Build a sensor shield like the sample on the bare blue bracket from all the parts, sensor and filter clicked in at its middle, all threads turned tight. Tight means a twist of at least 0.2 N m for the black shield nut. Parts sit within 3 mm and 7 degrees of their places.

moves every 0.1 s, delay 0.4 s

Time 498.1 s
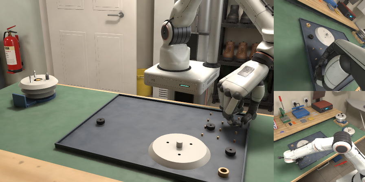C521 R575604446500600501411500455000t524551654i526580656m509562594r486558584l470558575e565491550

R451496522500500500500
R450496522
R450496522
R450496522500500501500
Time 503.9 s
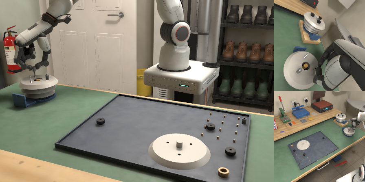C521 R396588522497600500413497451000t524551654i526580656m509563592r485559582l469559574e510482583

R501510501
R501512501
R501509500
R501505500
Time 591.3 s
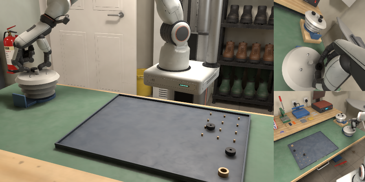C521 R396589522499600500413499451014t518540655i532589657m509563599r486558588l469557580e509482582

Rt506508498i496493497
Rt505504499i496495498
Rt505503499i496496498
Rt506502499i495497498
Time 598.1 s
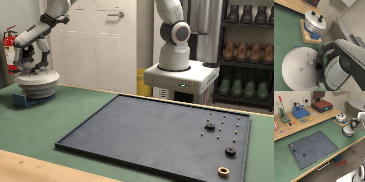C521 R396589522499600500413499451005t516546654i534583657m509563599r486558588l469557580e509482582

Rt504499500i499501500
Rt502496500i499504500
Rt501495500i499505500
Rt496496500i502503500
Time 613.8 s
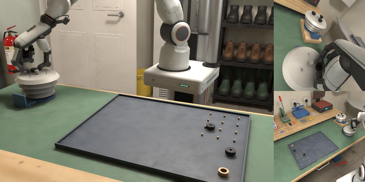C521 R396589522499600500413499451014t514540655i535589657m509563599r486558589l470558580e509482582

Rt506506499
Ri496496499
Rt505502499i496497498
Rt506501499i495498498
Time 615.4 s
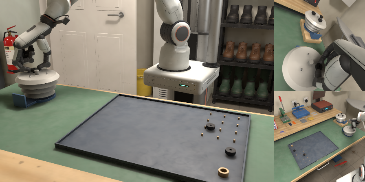C521 R396589522499600500413499451013t524541655i525588656m509563599r486558589l470558580e509482582

Rt491506500i508494500
Rt498507499i501494499
Rt504508499i497493498
Rt505508499i495492498
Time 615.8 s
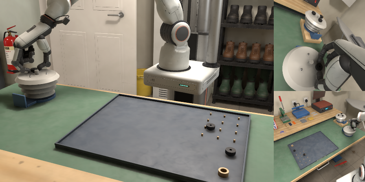C521 R396589522499600500413499451012t511542655i538587657m509563599r486558589l470558580e509482582

Rt505504500i496495499
Rt505502500i496497499
Rt506501499i496498498
Rt507501499i495498498
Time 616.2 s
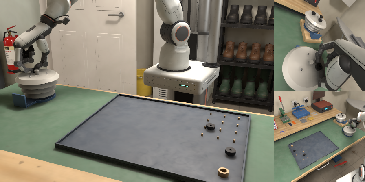C521 R396589522499600500413499451000t511550654i539580656m509563599r486558589l470558580e509482582

Rt508501498i494498497
Rt509501498i493498497
Rt510502498i494497498
Rt509503498i495497498
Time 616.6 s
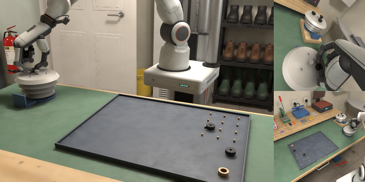C521 R396589522499600500413499451003t513548655i535582657m509563599r486558589l470558580e509482582

hold
Rt504503499i499498499
Rt503498500i500502500
Rt502494500i500506500
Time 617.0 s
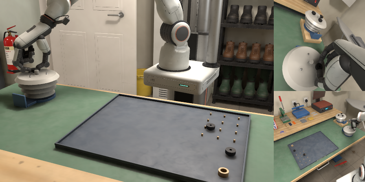C521 R396589522499600500413499451008t521545654i527584656m509563599r486558589l470558580e508482582

hold
hold
hold
hold
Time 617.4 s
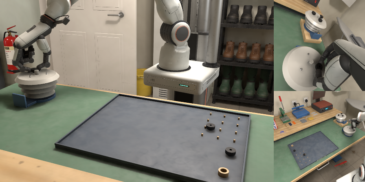C521 R396589522499600500413499451012t524542654i526587656m509563599r486558589l470558580e509482582

hold
Rt500501500i499501500m500499502r500500502l500499502
Rt500502500i499502500m500499506r500500503
Ri499502500m500499506r500500503l500500502
R501494500t500498500i499505500r500500503l500500502
R503482500t499495500i499506500
R510474496500499500500
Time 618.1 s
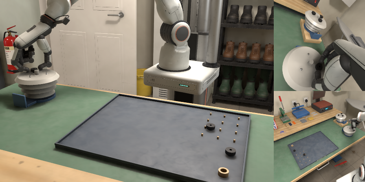C521 R396589522499600500413499451017t524538654i525591656m509562600r486557590l469557581e509482582

R527477488500497500500l501499501
R542487480500495500500
R549496477501494500500l501499501
R550503476501493499500
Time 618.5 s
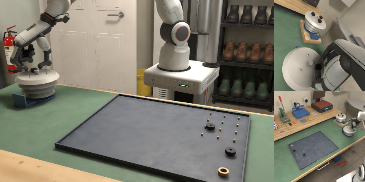C521 R396584522499600500413499451022t524536654i524597656m509562605r486557593l469557583e512481583

R550507476500493499500
R550508476499494499500
R550508475500494499500
R550508476500493498500
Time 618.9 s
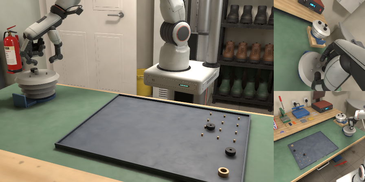C521 R414580513498600501417499445024t523534654i524598656m509562605r486557594l470556584e523477585

R550509476500493498500
R550508476500494499500
R550508475499494499500
R550508475499493498500
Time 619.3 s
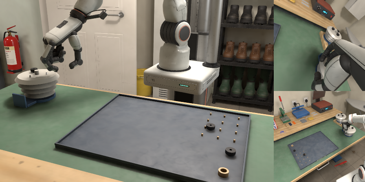C521 R435583502498600501422499437024t523534654i524598656m509562605r486557594l470556584e531475587

R550509476500493498500
R549508476500494499500
R550508476499494499500
R550508476499493499500
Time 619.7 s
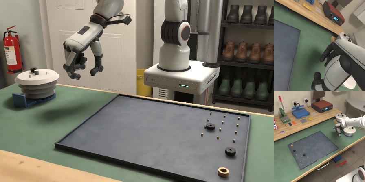C521 R457587492498600501429499430024t523535654i524598656m509562605r486557594l470556584e536474589

R550509476500493498500
R550510476500494498500
R549509476499494499500
R550508476499494499500
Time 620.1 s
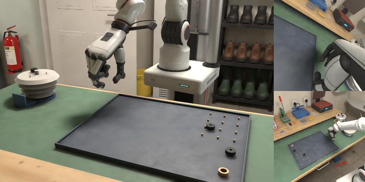C521 R478590481498600501436499424024t523535654i524598656m509562605r486557594l470556584e539474588

R550508477500493498500
R550509476500493498500
R548508476499494499500
R550508476499494499500
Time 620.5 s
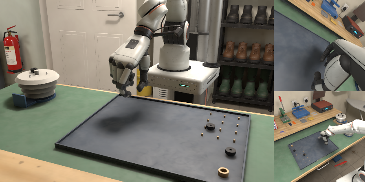C521 R499594471498600501443500418024t523535654i524598656m509562605r486557594l470556584e540475583

R550508476499493498500
R549508477499493498500
R547508477499494499500
R543507479499494499500
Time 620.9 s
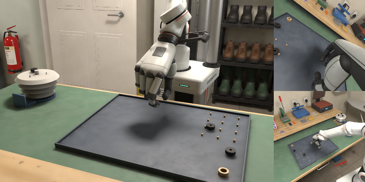C521 R521598460499600501451500413024t523535654i524598656m509562605r486557594l470556584e542476575

R534505484500495499500
R523502490499497499500
R510500496
hold
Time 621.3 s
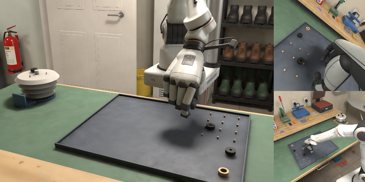C521 R542602450499600501459501409024t523535654i524598656m509562605r486557594l470556584e547480566

hold
hold
hold
hold
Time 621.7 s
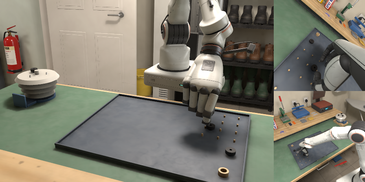C521 R551603445499600501462500407024t523535654i524598656m509562605r486557594l470556584e548481563

R498499501
hold
hold
hold
R502507500t501505500i500496500
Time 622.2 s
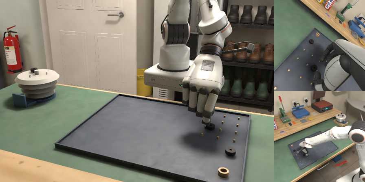C521 R550603446500600500463500407024t523535654i524598656m509562605r486557594l470556584e548481563

R504514500t501506500i500495500
R503517500
R501514500i500495500
R500509501500499499500i501495500
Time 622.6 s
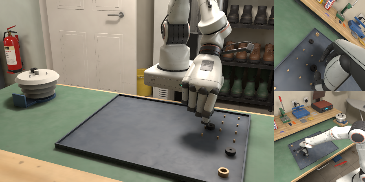C521 R550603445500600500463500407024t523535654i524598656m509562605r486557594l470556584e548481563

Rt500501500i501495500
Rt500502500i501495500
Rt500503500i500495500
Rt500504500i500495500
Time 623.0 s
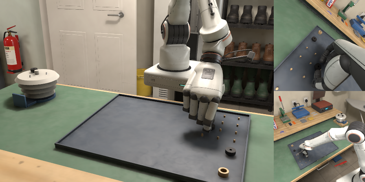C521 R551611445500600501463501407015t524541654i524592657m509562605r486557594l470556584e549483559

Rt500500501i500498500
R500499501t500501500i500498499m500500499r500500499
Rt501503498i501496497m500500496r500500496l500500497
Rm500499495l501500496
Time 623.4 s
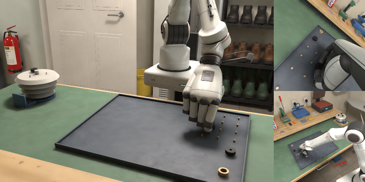C521 R551611445501600501463501407010t524542654i525587657m509562605r486557594l470556584e549483559

Rt501505498i501495498m500500495r500500496l501501496
Rt500505499m500500495r500500496l501501496
Rm500500496r500500496
Rm500500496r500501496l500501497
